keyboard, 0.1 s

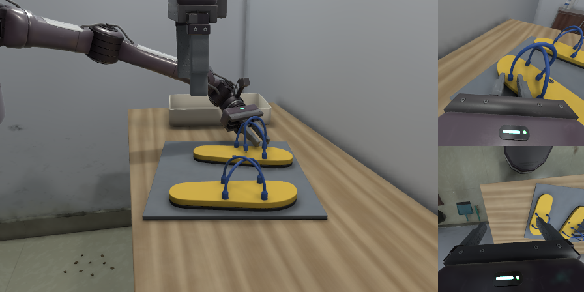R -37 99 525, 0 100 0, -22 0 97, 110. L 117 352 975, 51 44 -74, -82 0 -57, 26. Base. Camera 1221, 0 35 94, 100 -1 0

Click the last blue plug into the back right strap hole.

L> a10 r6 w12
